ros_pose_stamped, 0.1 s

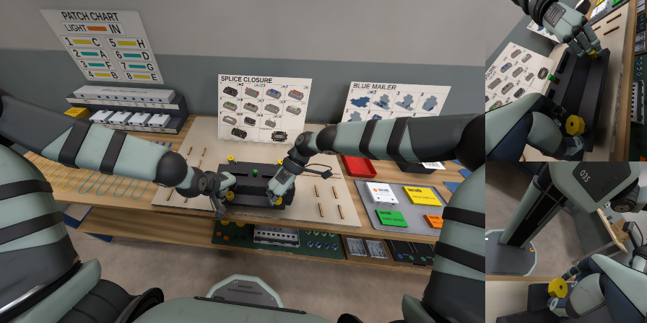R 399 -78 102, 0 0 -100, -72 69 0, 20, tips 12 17 104, 13 63 106, 6 36 62, -9 34 55. L 399 84 102, 0 0 -100, -85 53 0, 20, tips 12 -17 104, 12 -63 106, 5 -36 62, -8 -34 55. Base. Head 6 49. Camera 132 10 582, 65 7 -75, 10 -99 0
right_pose: {position: {x: 0.3989, y: -0.0784, z: 0.1016}, orientation: {x: 0.392, y: -0.920, z: 0.001, w: 0.000}}
right_gripper: {position: 0.0202}
right_thumb: {thumb_x: 0.0124, thumb_y: 0.0166, thumb_z: 0.1044}
right_index: {index_x: 0.0127, index_y: 0.0627, index_z: 0.1055}
right_middle: {middle_x: 0.0055, middle_y: 0.0361, middle_z: 0.0621}
right_ring: {ring_x: -0.0088, ring_y: 0.0341, ring_z: 0.0553}
left_pose: {position: {x: 0.3989, y: 0.0840, z: 0.1020}, orientation: {x: -0.482, y: 0.876, z: 0.001, w: 0.003}}
left_gripper: {position: 0.0201}
left_thumb: {thumb_x: 0.0122, thumb_y: -0.0167, thumb_z: 0.1042}
left_index: {index_x: 0.0123, index_y: -0.0626, index_z: 0.1055}
left_middle: {middle_x: 0.0055, middle_y: -0.0363, middle_z: 0.0620}
left_ring: {ring_x: -0.0081, ring_y: -0.0339, ring_z: 0.0555}
base: {forward: 0.0000, left: 0.0000, turn_left: 0.000}
head: {pan: 0.103, tilt: 0.851}

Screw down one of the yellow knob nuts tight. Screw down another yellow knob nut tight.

right_pose: {position: {x: 0.3981, y: -0.0787, z: 0.1020}, orientation: {x: 0.553, y: -0.833, z: 0.001, w: 0.000}}
right_gripper: {position: 0.0205}
right_thumb: {thumb_x: 0.0123, thumb_y: 0.0167, thumb_z: 0.1044}
right_index: {index_x: 0.0127, index_y: 0.0630, index_z: 0.1057}
right_middle: {middle_x: 0.0055, middle_y: 0.0361, middle_z: 0.0623}
right_ring: {ring_x: -0.0088, ring_y: 0.0341, ring_z: 0.0554}
left_pose: {position: {x: 0.3983, y: 0.0818, z: 0.1024}, orientation: {x: -0.637, y: 0.771, z: -0.003, w: 0.000}}
left_gripper: {position: 0.0198}
left_thumb: {thumb_x: 0.0124, thumb_y: -0.0165, thumb_z: 0.1042}
left_index: {index_x: 0.0122, index_y: -0.0627, index_z: 0.1055}
left_middle: {middle_x: 0.0047, middle_y: -0.0361, middle_z: 0.0618}
left_ring: {ring_x: -0.0081, ring_y: -0.0341, ring_z: 0.0549}
